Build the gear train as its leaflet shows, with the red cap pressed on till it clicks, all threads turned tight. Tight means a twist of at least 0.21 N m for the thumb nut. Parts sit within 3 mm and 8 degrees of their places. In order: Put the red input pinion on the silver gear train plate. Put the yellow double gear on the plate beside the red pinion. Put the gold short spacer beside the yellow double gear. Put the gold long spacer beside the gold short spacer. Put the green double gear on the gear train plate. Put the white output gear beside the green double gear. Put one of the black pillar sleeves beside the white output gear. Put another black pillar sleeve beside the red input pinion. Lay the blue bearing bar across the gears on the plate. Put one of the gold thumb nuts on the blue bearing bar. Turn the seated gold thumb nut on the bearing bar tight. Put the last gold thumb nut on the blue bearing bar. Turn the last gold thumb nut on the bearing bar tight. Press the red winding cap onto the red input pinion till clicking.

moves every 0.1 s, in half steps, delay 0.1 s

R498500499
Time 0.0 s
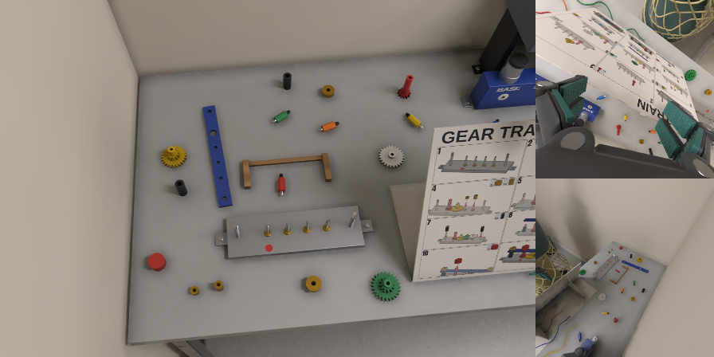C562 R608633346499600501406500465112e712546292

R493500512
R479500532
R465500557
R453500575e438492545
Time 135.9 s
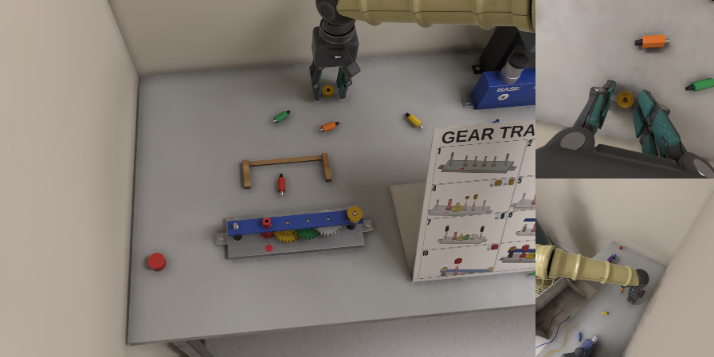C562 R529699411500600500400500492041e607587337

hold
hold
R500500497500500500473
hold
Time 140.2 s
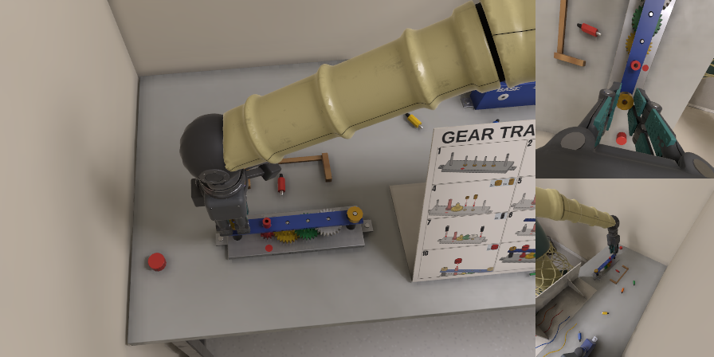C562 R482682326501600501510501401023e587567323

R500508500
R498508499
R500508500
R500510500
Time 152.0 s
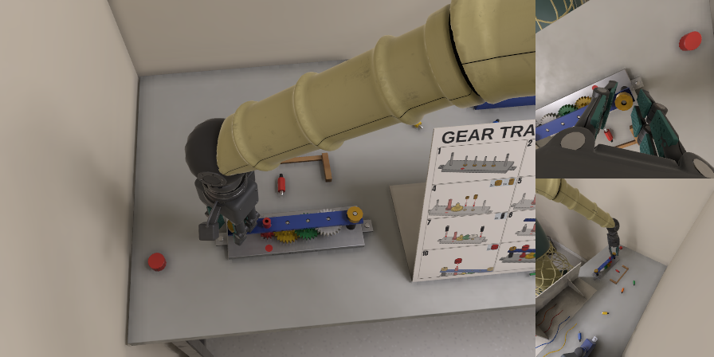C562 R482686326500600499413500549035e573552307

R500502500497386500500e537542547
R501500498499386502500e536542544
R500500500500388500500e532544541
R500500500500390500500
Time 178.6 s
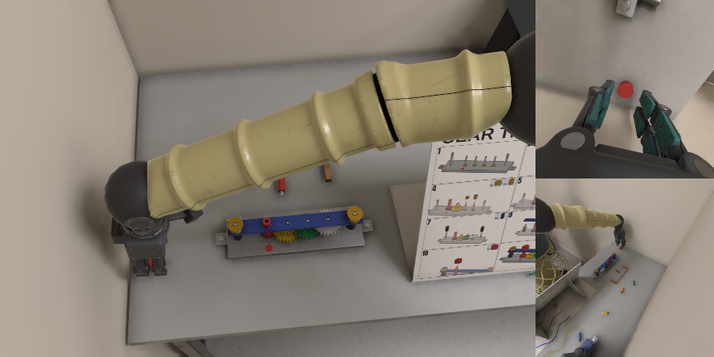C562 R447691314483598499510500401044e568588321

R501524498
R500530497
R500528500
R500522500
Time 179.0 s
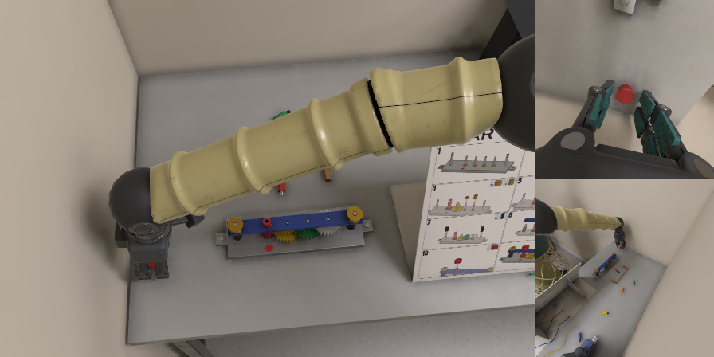C562 R447695314483598498510500401044e567590321

R500516500
hold
R501502498
R501500498500500500472
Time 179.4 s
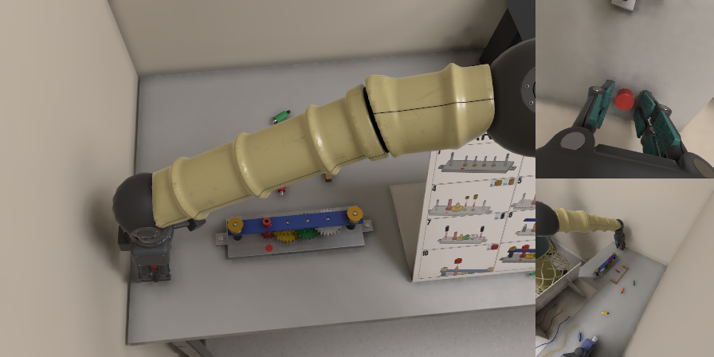C562 R447699314483598498510500401044e566592321

Re502510504
hold
hold
hold
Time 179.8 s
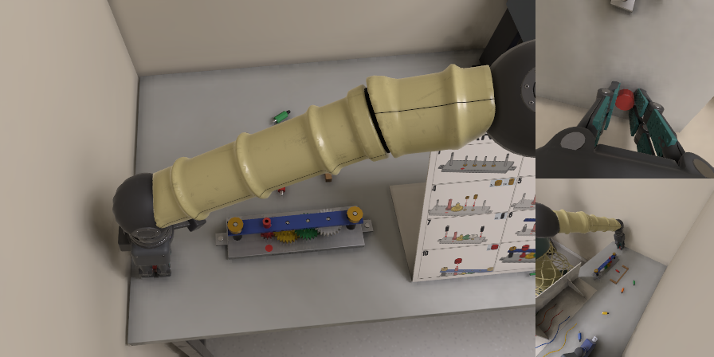C562 R447699314483598498510500401027e567593321

hold
R500476500
R504450501
R523430506
R545426511e553448517
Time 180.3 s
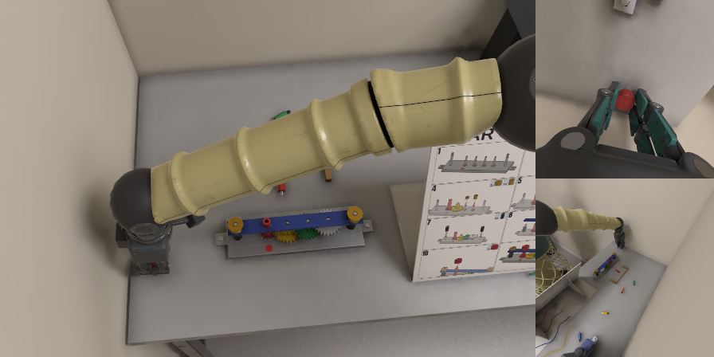C562 R447694314482598499510500401027e568589321

R571436521e574448526
R591456527e590454531
R603470528e595462532
R606478528e596466528
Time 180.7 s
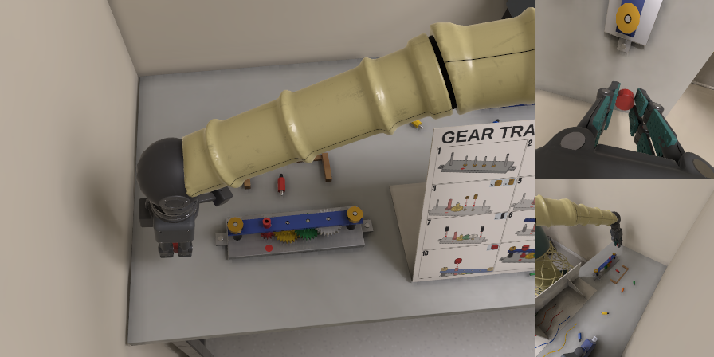C562 R462681318482598499510501401027e583578326

R606482528500500497500e597470523
R603482528e596476521
R594490527e589482517
R581498524e574488513
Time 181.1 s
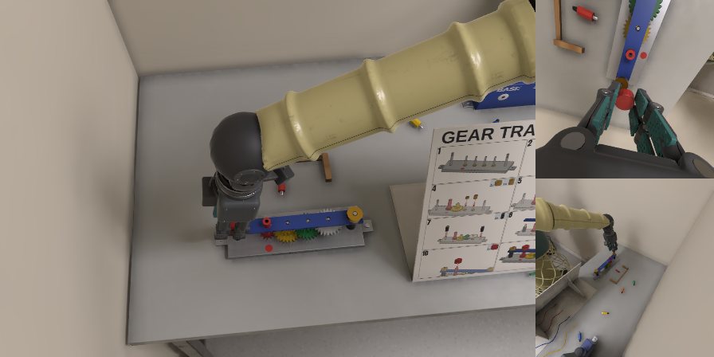C562 R481677323482598499510501401027e604571331

R553514514e544500509
R523522506e518508507
R507516501
hold
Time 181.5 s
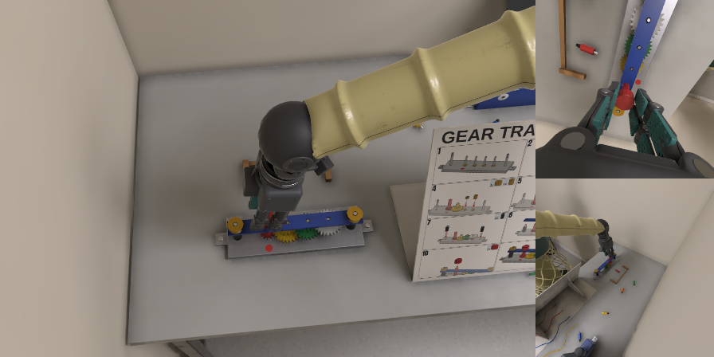C562 R496678328483598499510501401027e615570333

hold
R500500500
hold
hold
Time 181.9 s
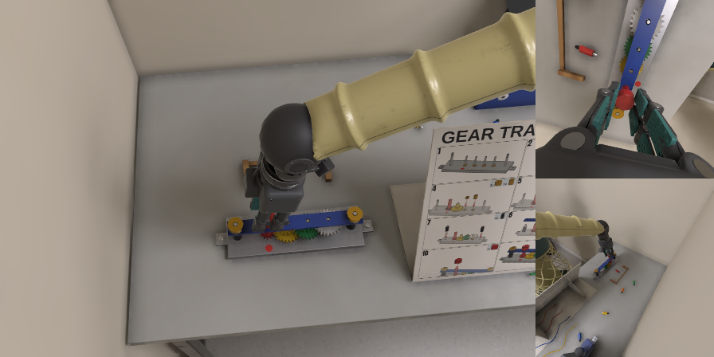C562 R497679328483599499510501401027e615570333

hold
hold
R500504500
R500508500
R500510500
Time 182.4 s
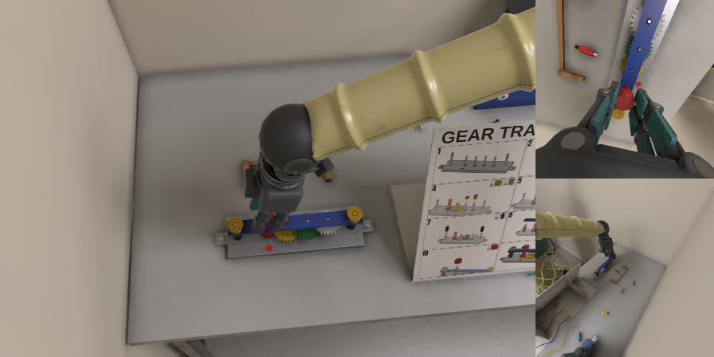C562 R497679328483599499510501401027e615570333

R500510500
R498510499
R498510499
R500510500
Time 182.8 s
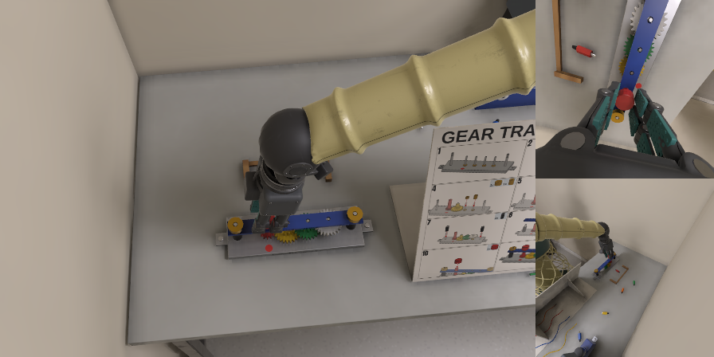C562 R496682328483599499510501401027e614571334

R500514500
R498512499
R500508500
R500510500
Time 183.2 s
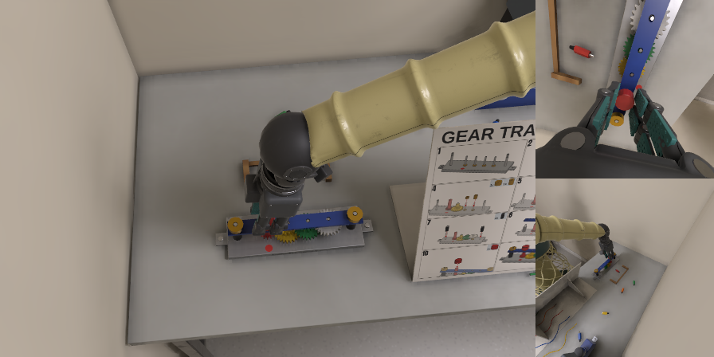C562 R497684328483599499510501401027e613572334

R500514500
hold
hold
R499500502
hold
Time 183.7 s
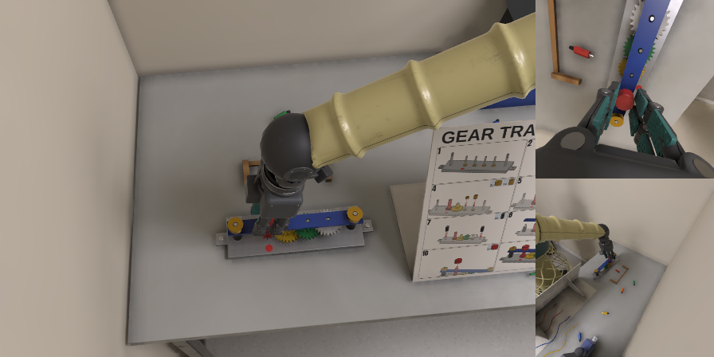C562 R497684328483599499510501401027e613572334

hold
hold
R498500499500500500513
hold
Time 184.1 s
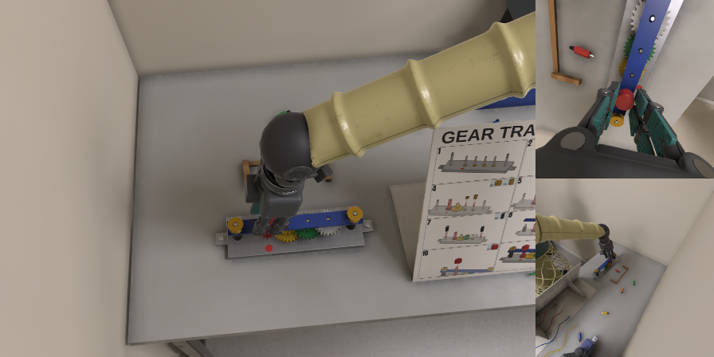C562 R497684328483599499510501401027e613572334

hold
hold
hold
R500484500
R500464500501500498530
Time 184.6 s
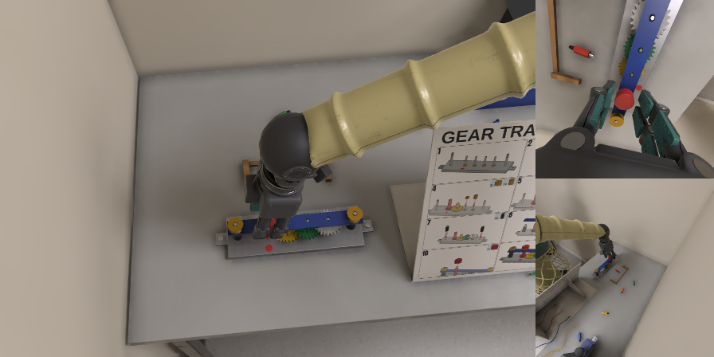C562 R496684328483599499510500401040e613572334

R498436503501500493500e500468487
R494412508501500483500e487462482
R492402514502500478500e474456474
R489408514501500480500e470458473
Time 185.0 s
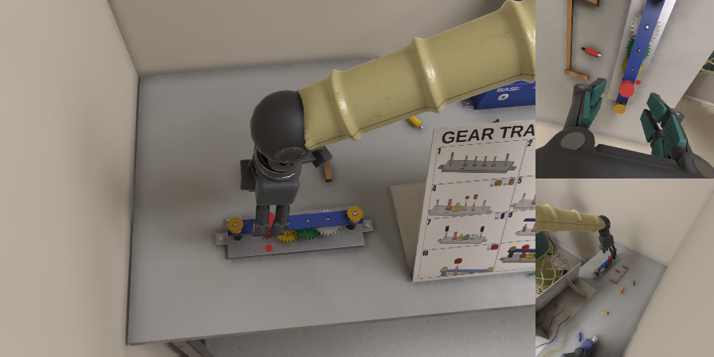C562 R496674328487599499510501401068e613565331

R490426512500500484500e478468480
R494446511e487480487
R498470506e498488493
Re500496497
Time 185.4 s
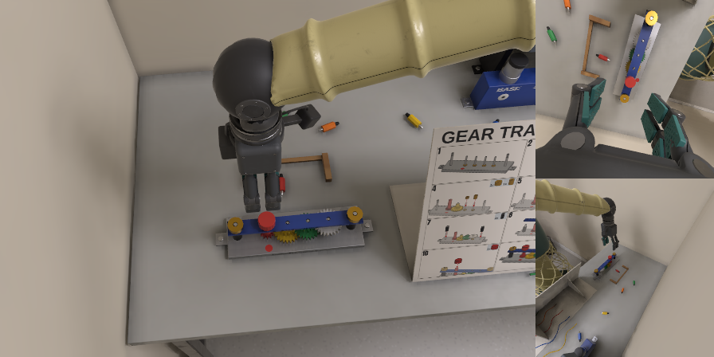C562 R494655332500600500510500401070e609558327

hold
hold
hold
hold
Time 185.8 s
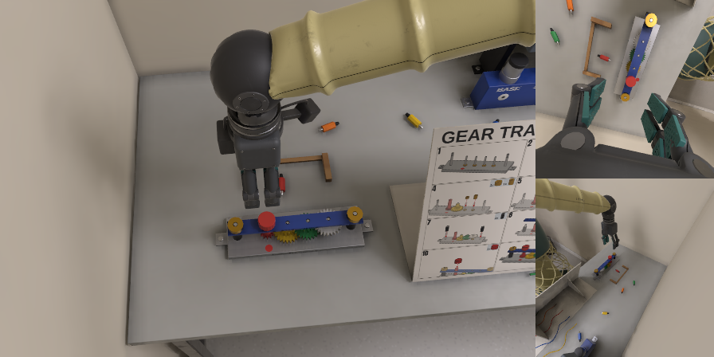C562 R494653332500600500510500401070e609558326

hold
hold
hold
hold
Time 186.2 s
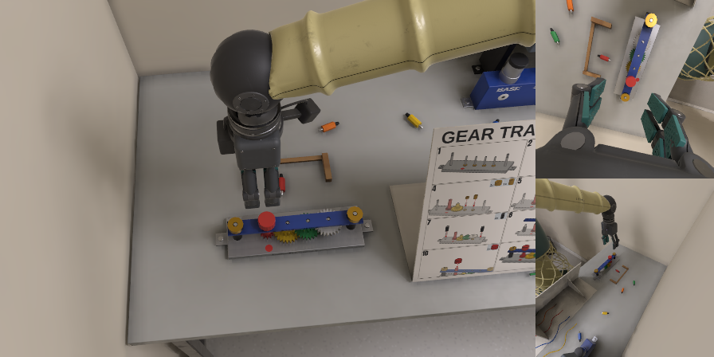C562 R494653332500600500510500401070e609558326

hold
hold
hold
hold
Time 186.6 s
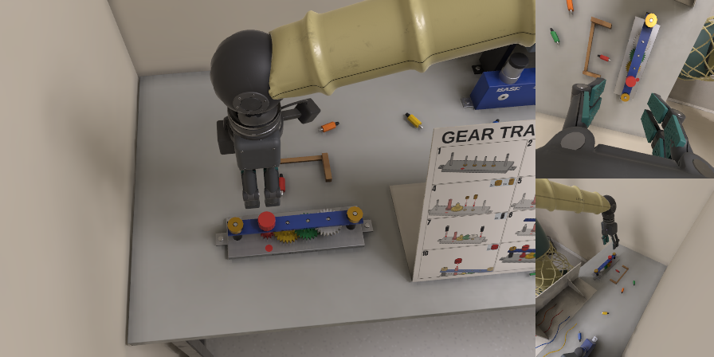C562 R494653332500600500510500401070e609558326

done
